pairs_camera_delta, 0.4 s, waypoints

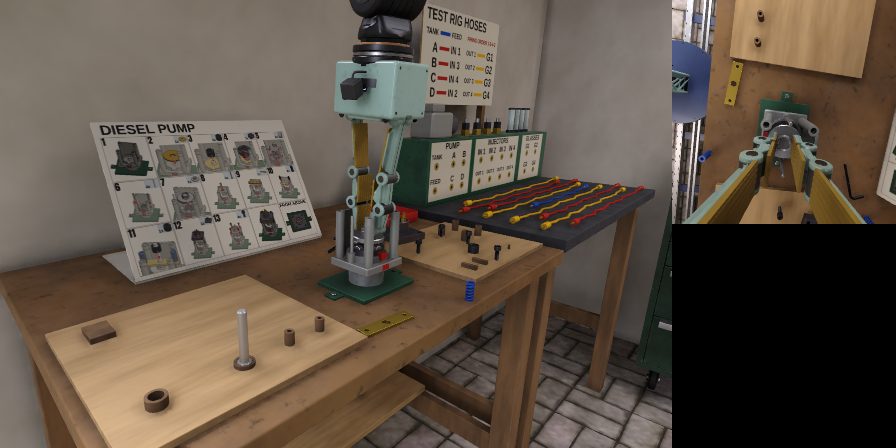R 55 -11 702, -5 95 31, -70 -26 67, 23. Camera 283, 1 -97 -26

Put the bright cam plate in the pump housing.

position x=+0 y=+3 z=+1 grip=-9
